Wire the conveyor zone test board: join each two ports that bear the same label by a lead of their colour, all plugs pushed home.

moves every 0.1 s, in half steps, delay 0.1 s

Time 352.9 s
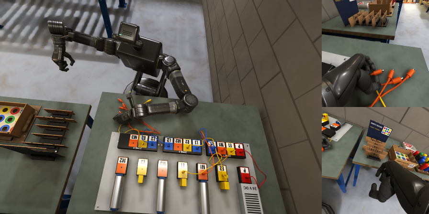C562 R372690413524597491467500405013t518527606i517566608m507543574r490540566l479539559e341693495 L450731356481586548586491550007t518469607i518436608m506457574r490460566l478460559e555702367

Li500505500
L503500501t500498500i501505500
Lt500497500i499500500
Lt501492495i502509495m500500499r500500499l501500499
Lt502483489i503517489m500500497r500500497l501500498
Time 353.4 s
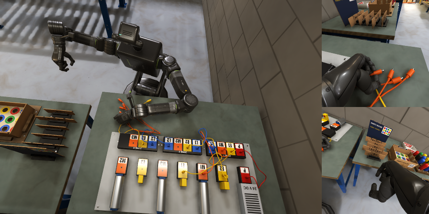C562 R372690413524597491467500405013t518527606i517566608m507543574r490540566l479539559e341693495 L450731357481586548586491550002t518467607i519442608m506457574r490460566l478460559e555702367

Lt502480487i504520487l501500497
L504480499t502484491i503517490m500500497r500500497
L504446494t502482490i503518489m501500497r500500497l500500498e496472499
L506424487t502486492i503515491m501500497r500500497l500500498
L510430484t501489494i502511493m500500497r500500497l500500498
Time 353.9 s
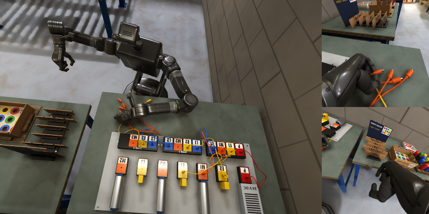C562 R372690413524597491467500405013t518527606i517566608m507543574r490540566l479539559e341693495 L451727356481586548586491550000t518465606i518443608m506457570r490460562l479460556e555700367

L510456486m500500497r500500497l500499498
L506478492m500500497l500499498
Lm500500497r500499498l500499498
hold
hold
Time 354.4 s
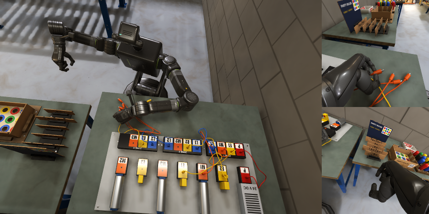C562 R372690413524597491467500405013t518527606i517566608m507543574r490540566l479539559e341693495 L452718353481586548586491550000t518465606i518443608m507457565r491460558l479459553e554696367

L470488504492500496500m500499499r499499499l500499499
L439478506482502491500
L429472502472502486500t501488493i503513492m500499499r499499499
L443472494467502483500r500498499e430444494
L463468478465502484500t501486492i503515491e443444500
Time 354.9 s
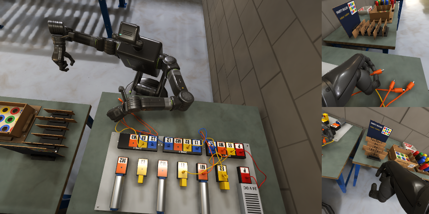C562 R372690413524597491467500405013t518527606i517566608m507543574r490540566l479539559e341693495 L442715353487591539586491550001t518465606i518443608m507455563r490458557l478458551e544690365

L482466464465502482500t501488493i502512492
L501466453465502482500t501489494i502512493
L512468454465502482500i499511493
L520474453465502482500
L524474452465502482500t504489493
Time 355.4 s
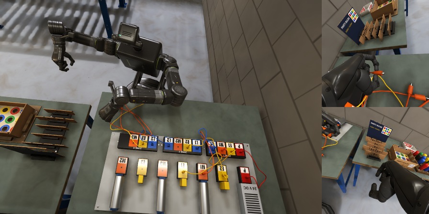C562 R372690413524597491467500405013t518527606i517566608m507543574r490540566l479539559e341693495 L439707343503600509586493551000t515465606i525445607m507455563r490457556l478458551e533678366

L526476451465502482500
L526476451465502482500
L529476453465502482500
L531478454465502482500e506476511
L536480456463502483500
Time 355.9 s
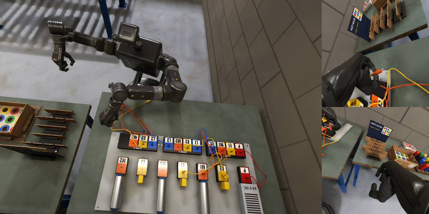C562 R372690413524597491467500405013t518527606i517566608m507543574r490540566l479539559e341693495 L445701329518596478586495551001t518465606i518443608m507455563r490457556l478458551e532672368

L539482460465502482500
L542486461465500482500
L544488462464500480500
L548490467464500480500
L552492472465502482500
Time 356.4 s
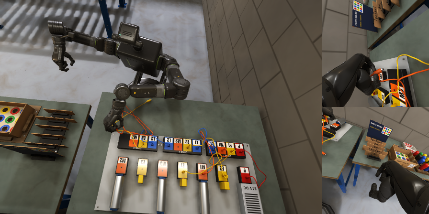C562 R372690413524597491467500405013t518527606i517566608m507543574r490540566l479539559e341693495 L455697316533580450586498552001t518465606i518443608m507455563r490457556l478458551e536668370

L555496475465500482500e539498508
L556502477465500482500e537498509
L554508478464500480500t501488494i502512493
L553518481468500481500t501489495i502511494
L541528484477500487500i500511493
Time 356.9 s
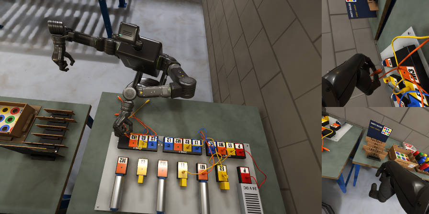C562 R372690413524597491467500405013t518527606i517566608m507543574r490540566l479539559e341693495 L469696309544554428586500552001t518465606i521443608m507455563r490457556l478458551e546668372

L527536491485500492500i498511493
L513530496t503489494
L506518500
hold
L503502501
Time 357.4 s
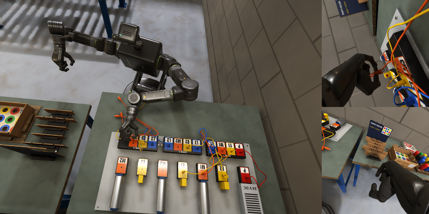C562 R372690413524597491467500405013t518527606i517566608m507543574r490540566l479539559e341693495 L475703306547541422586500551001t518466606i524444608m507455563r490457556l478458551e550673371

hold
hold
hold
L503518497500500494500
L503538491498502488500
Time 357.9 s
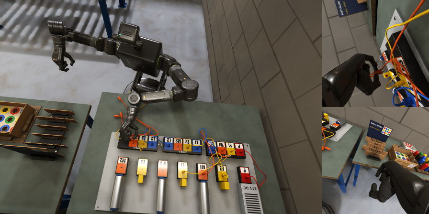C562 R372690413524597491467500405013t518527606i517566608m507543574r490540566l479539559e341693495 L475703306547541422586500552001t518466606i524444608m507455563r490457556l478458551e550673371

L503542489498502486500
L503528489499502490500t504488493i497512492e487504494
L502514493500502494500
L503506495499500496500
L503500497499500498500t503488494i499511493
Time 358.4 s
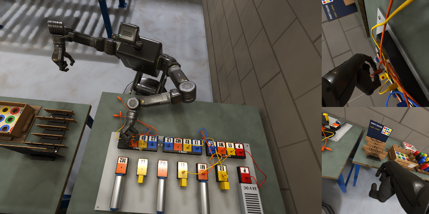C562 R372690413524597491467500405013t518527606i517566608m507543574r490540566l479539559e341693495 L475711303549536421586492550001t520466606i521444608m507455563r490457556l478458551e548675370

L502500499
L503498501
Li501510494
Lt498488494i502512493
hold
